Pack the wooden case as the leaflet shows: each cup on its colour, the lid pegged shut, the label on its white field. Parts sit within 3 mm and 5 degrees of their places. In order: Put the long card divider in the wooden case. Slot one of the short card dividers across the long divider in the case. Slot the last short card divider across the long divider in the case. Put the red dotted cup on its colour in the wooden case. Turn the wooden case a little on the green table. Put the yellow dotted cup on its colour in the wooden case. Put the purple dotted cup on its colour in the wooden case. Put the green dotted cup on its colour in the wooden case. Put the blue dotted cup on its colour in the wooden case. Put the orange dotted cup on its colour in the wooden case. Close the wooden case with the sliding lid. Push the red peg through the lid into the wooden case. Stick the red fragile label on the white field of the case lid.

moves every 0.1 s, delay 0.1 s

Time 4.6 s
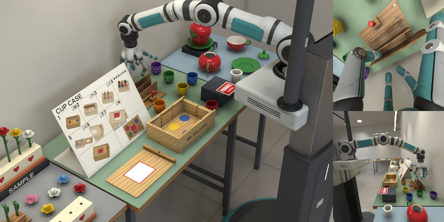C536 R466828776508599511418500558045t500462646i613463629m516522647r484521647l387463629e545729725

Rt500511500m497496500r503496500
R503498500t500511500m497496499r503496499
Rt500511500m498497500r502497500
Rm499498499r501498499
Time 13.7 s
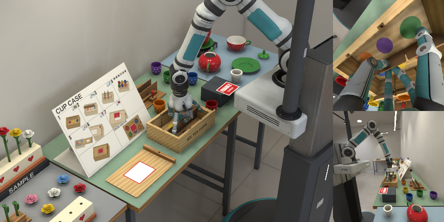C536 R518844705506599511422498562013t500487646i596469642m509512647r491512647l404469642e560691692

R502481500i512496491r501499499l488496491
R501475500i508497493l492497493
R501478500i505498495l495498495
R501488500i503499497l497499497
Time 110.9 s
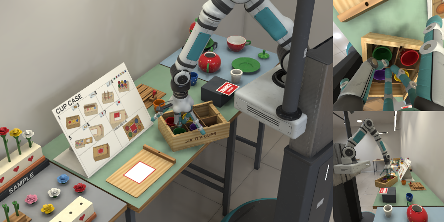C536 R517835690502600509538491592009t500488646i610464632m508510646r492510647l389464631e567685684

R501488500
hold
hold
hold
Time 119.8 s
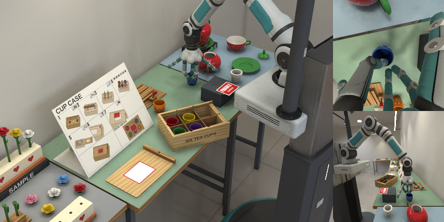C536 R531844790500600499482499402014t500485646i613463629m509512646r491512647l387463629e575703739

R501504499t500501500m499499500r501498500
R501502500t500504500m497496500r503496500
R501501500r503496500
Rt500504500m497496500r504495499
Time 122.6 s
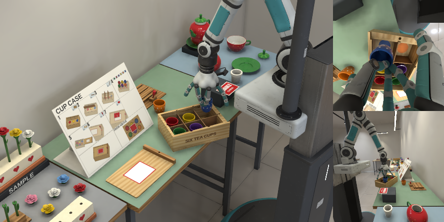C536 R542828713496600492461491408000t500491646i589471645m506505646r496504649l406469643e586675700

R501499500500500501500
R502500500499501506500
R503501499499501510500
R503506500500501509500
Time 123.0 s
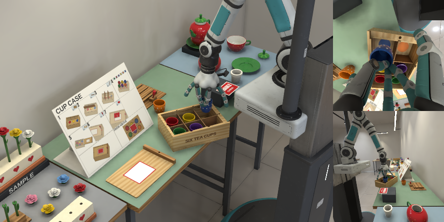C536 R542828713491599491461488409000t500491646i589471645m505505646r495504649l408470644e587674700

R503513501
R502519500
R501521500t500511494m497492495r505488493l501500500
R501519500
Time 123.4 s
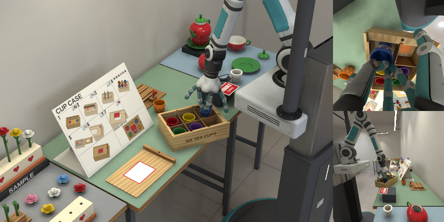C536 R542834713485599491461486409000t500491646i589471645m505505646r495504649l408470644e584676703

R501516500
R501511500m497492495l502501501
R502508500
R502505500t500505497m499496498r502494497l501500500
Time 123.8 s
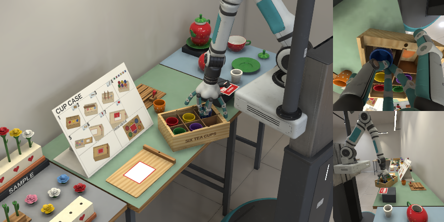C536 R542841713485599491461486409000t500491646i589471645m506505646r495504649l410471645e577681706

R501503500t500499500m500501500r500500499l499500499
R501501500r499501498
Rm501501500r499502499
R501499499t500499500r499501498
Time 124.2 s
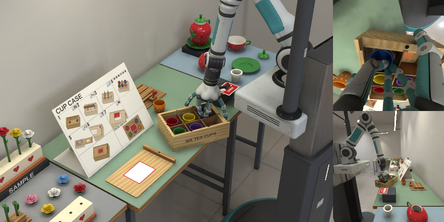C536 R542842713485599491461486409003t500489647i589471645m506506647r494506649l410471644e575682707

R501498498t500498500m501501500r499501499
R500497498t500497500m501502500r499502499
R500495498i504499498l496498498
Rt500499500i514496492m500503500r499503499l487496493
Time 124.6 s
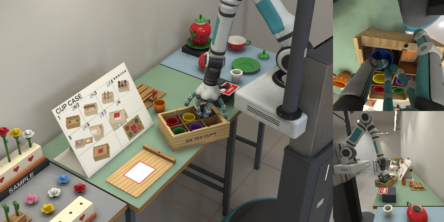C536 R542842712485599491461486409007t500487647i589471645m508507647r493508648l409471644e576682706

R501497499t500501500i516495491l485495491
Ri515495490l485495490
Ri511496492r500501500l490497492
Ri508497493l493498494
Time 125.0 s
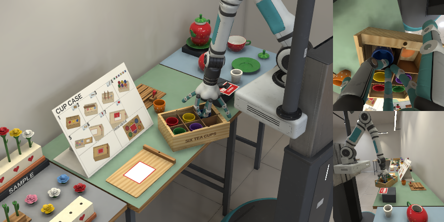C536 R541841712485599491461486409009t500487647i605466636m508510647r492510647l393465634e576681706

R502497500r501500500l497499497
R502492500i502499498l496499496
R501486500i504499496
R501481500i504499496
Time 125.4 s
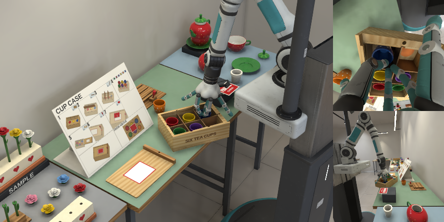C536 R542839712485599491461486409009t500487647i610464632m508510647r492510647l391465632e578680705

R501479500l498499498
R502480500i503499497
R502486500i502499498
R501493500l496499496
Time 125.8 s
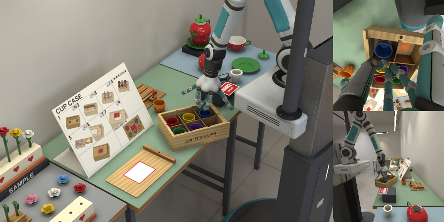C536 R542831712485598491461486409009t500487647i610464631m508510647r492510647l391465633e585675701

R501498500i503499497
hold
Rl498499498
B499502500
B496507500
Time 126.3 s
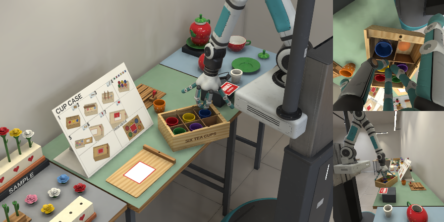C536 R542830712485599491461486409009t500487647i611464631m508510647r492510647l390465632e587675701

Rl496499496 B492515500
B488524500
B484531501
B481536501
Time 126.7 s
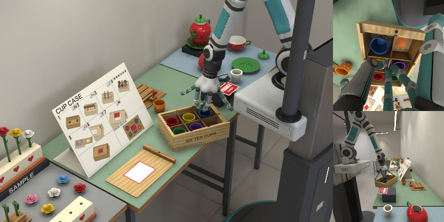C536 R540830706485598491461486409009t500487647i611464631m508510647r492510647l390465632e585675694

B478541501
B477545500
B476547501
B475547501
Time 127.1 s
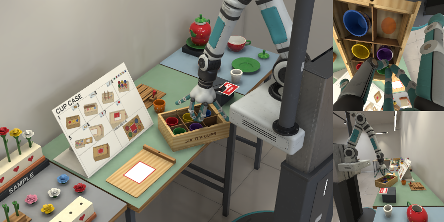C536 R534830687485598491462486409009t500487647i611464631m508510647r492510647l390465632e579675676

B475547501
B476545500
B478542500
B480538501
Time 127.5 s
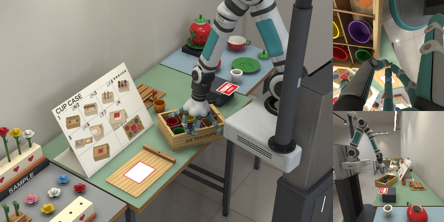C536 R527830665485599491462486409009t500487647i611464631m508510647r492510647l390465632e572675655

B483533501
B486526501
B490519500
B494511500
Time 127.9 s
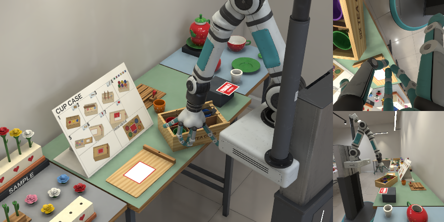C536 R522830650485599491462486409009t500487647i611464631m508510647r492510647l390465632e567675639

hold
hold
R496500517500501499500 B500500500
R489500532501501498500t500498500m501502500r499502500
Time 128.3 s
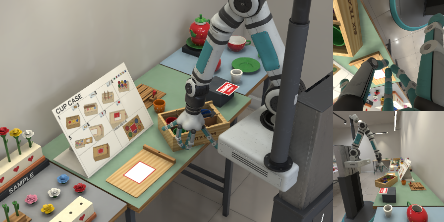C536 R521830647485599491462486409009t500487647i611464631m508510647r492510647l390465632e567674636

R483501546502502498500
R481501554502502498500t500498500
R481501559502503497500
R481501559502503497500
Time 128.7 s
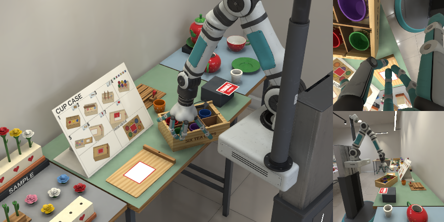C536 R514830665488599493459489409013t500486647i611464631m509511647r492511647l390465632e563678644

R481501558502502497500
R481501558502502498500
R481501559502503498500
R481501558502503497500
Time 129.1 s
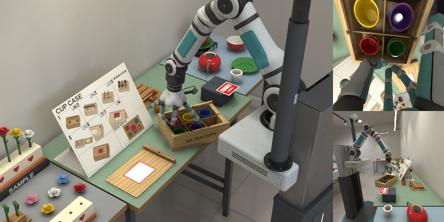C536 R506831690492600495456492411013t500485647i611464631m509512647r491512647l390465632e557686655

R481502558502503497500
R481503558502502498500
R481506558502502498500
R482509555502502497500
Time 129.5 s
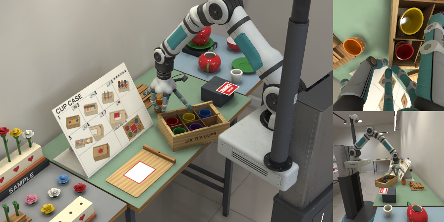C536 R497833715497600497452496412013t500485647i611464631m509512647r491512647l390465632e552698667

R487512541502502498500
R492513525502502499500
R497508511
R499502504
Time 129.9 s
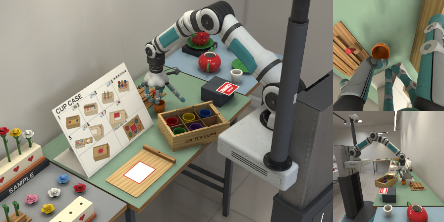C536 R491838733500600499449499414013t500485647i611464631m509512647r491512647l390465632e547712675

hold
hold
R501506499
R501512498
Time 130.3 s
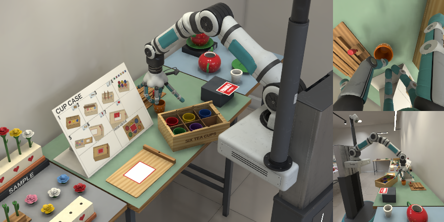C536 R490839734500600500449500414013t500485647i611464631m509512647r491512647l390465632e547714676

R501514498
R501511499
R501508500
R501504500t500502500i501500499m498498500r501498500l497499497
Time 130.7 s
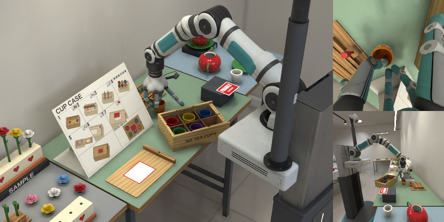C536 R490844733500600500449500414013t500485647i611464631m509512647r491512647l390465632e546717677

R501502500t500505500m496495500r503496500
Rt500505500r503495500
Rt500505500i502499498m496495499r504495499
Rt500505500m495494501r505494501
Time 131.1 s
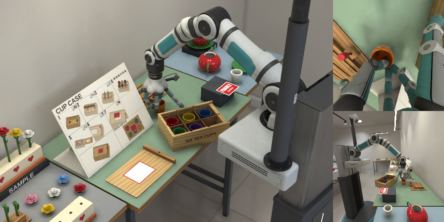C536 R490846733500600500449500414007t500489647i610464632m507509648r493509647l390465632e545718677

Rr505495501
Rt500504497i501500499m496496496r504496496l498499498
R502497500500501501500t500507494i498501502m493493491r506493492l501500501
R503484499500506501500t500511492i495502505m492491490r508492490l504501504
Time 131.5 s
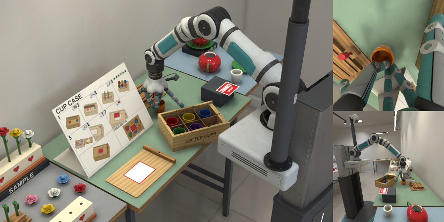C536 R490845733500600500449500414002t500491648i611464630m506506651r493506650l390465632e545718677

R505468499500512501500i493502506l507502505
R512455497499520501500i493502506l507502506
R523451495499525501500i494502505l506502505
R537458492499527501500l506502504
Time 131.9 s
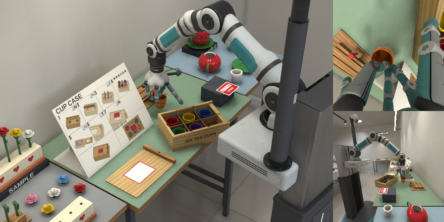C536 R492834733498600500435499424001t500492646i605466636m506506647r494506647l396466637e549709675

R548471488498528501500
R554483485498528501500i498501501l502500501
R555490481499527501500
R554494475499527501500
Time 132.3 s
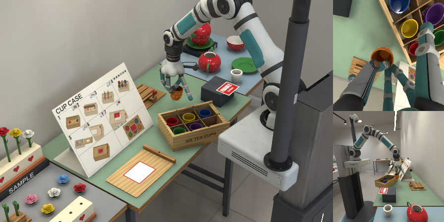C536 R511821728496600499410496456001t500492646i600468640m506506647r494506647l405469643e562692669

R551494469499528501500
R547494464499528501500
R543496460499527502500
R540505459500527502500
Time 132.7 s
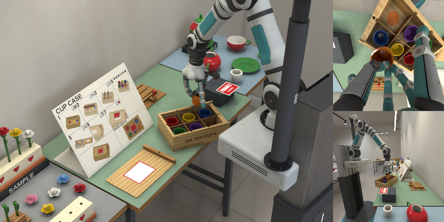C536 R532819716493600500400493496001t500492646i595469643m506506647r494506647l404468643e574680660

R536515463500526501500
R524522475499521500500
R511522488499515500500
R504514497500508500500
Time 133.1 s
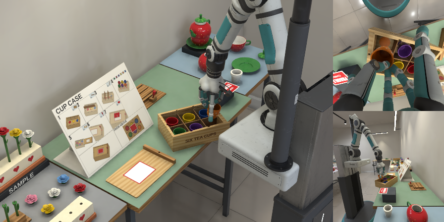C536 R546824701491600503406491532001t500492646i595469643m506506647r494506647l404468643e580675654

R501505499
R501500499
hold
hold
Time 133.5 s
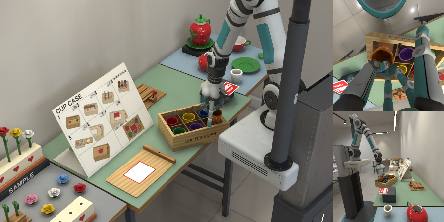C536 R547828701492600504408491539001t500492646i595469643m506506647r494506647l404468643e579677656

R500499501498499498500
R500501501497499496500
R500508501
R501516500
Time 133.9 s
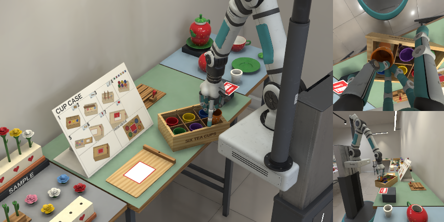C536 R547828701495600501408494538001t500492646i595469643m506506647r494506647l404468643e578678657

R502520499
R502520499
R501518500
R501514500
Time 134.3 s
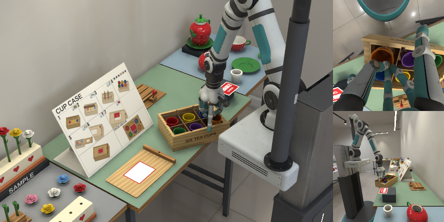C536 R547837701495600501408495538001t500492646i595469643m506506647r494506647l404468643e574682663

R501510500
R501507499t500508496i504499498m494494496r506494496l497499498
R501504499t500503499i501500499m498498499r502498499l499500499
R501502499t500499500i499500500m501500500r500501500l499500500
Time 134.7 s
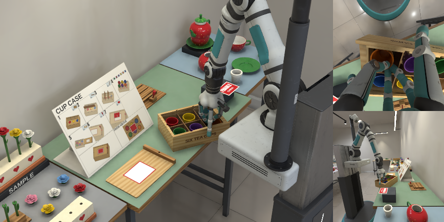C536 R547842701495600501408495538001t500492646i596469643m506506648r494506647l404468643e572685666

R501501500i499500501m500500499r500500499
Rt500499499m500500499r500500499l498499499
R500499500t500499499m500501499r499500499
R499498501t500497500i502499499m502503500r499502500l497499498
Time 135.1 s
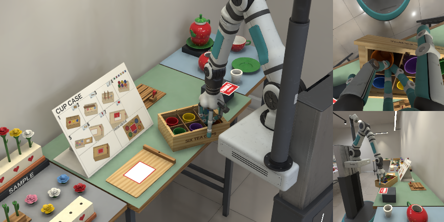C536 R547843701495600501408495538004t500491646i596469643m507508648r493508647l404469643e571686667

R498496501t500497500i503499498m501502500r499502500
R499495501i506498496m501502500l494498496
R500496500t500500501
Rt500501500
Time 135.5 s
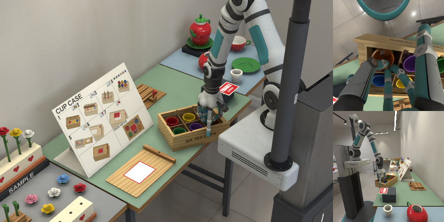C536 R546841701495600501408495538009t500488646i598468641m508510648r492510647l403468642e571685666

Rt500501500l497499498
Ri506498495r501500500l494498495
R501498500t500499500i508497493m499500499l492498493
R501494500
R501490500t500499501i507498494l493498494
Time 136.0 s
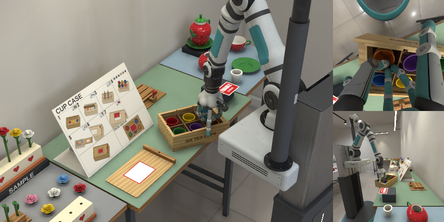C536 R546841701495600501408495538009t500488646i604466637m508510647r492510647l396466637e571685666

R501484500i507498494
R501480499i507498494l494498495
R501479499i504499496l493498494
R501481499i502499498l496499496
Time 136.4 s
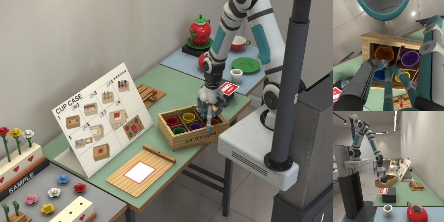C536 R546835701495600501408495538009t500487647i610464631m508510646r492510647l392465634e574681662

R501488500i502499498l497499497
Rl498499498
hold
Ri500500499l497499497
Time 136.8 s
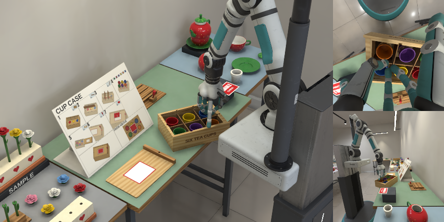C536 R546830701495600501408495538009t500487647i612463630m508510646r492510647l390464632e576679658

R499499499500502500500t500499499m500501500r500501499
R489495492500511499500t500495499m503504500r498504499
R477492484499521498500t500492500m505507500r496507500
R466493477498528498500t500492500i500500501m505507500r495507500
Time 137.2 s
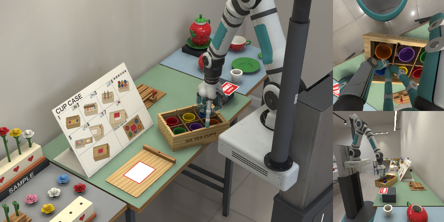C536 R544829700496600501410496544011t500486646i612464629m508511646r492511646l389464631e576679657

R462496474498532498500
R459498471497535498500i500500501
R455498470497538498500
R454500468496540498500
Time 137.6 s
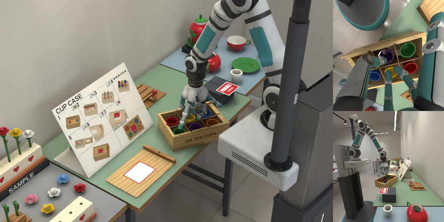C536 R528828689500600499438500579027t500478646i613463629m513517646r487517646l389464631e568679652

R453502468496541499500i501500499
R454507468495541500500
R455512469495541501500
R460522472495541501500
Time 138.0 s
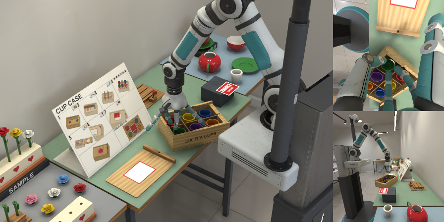C536 R508829676501600494493506600028t500478646i611464631m513518646r487517646l389464631e557683648

R465533476496541502500
R477536484496535502500
R489531493497527502500
R498520499499516502500
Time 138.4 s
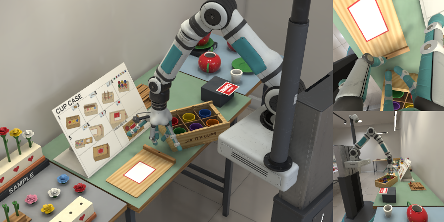C536 R493841665495599489547512587028t500478646i611464631m513518646r487517646l389464631e545692648

R502509500500507502500
R502501500
hold
hold
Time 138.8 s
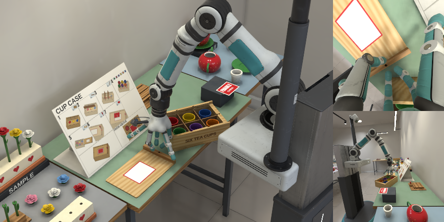C536 R492847665492599489560513579028t500478646i611464631m513518646r487517646l389464631e542696649

R501504500
R502510500499499500500
R502514500
R502513500
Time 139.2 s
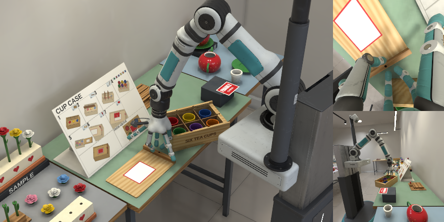C536 R492849665492599489559514579028t500478646i611464631m513518646r487517646l389464631e541697650

R502509500
R501505500
R501502500t500503500m498497500r502498500
R501501500t500504500m497496500r503497500
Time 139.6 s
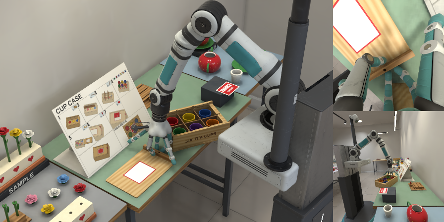C536 R492853665492599488559514580028t500478646i611464631m513518646r487517646l389464631e539700651

R501500500r503497500
Rt500504500m497496500r503496500
Rt500504500m500501500r503496500
Rt500504500r503496500
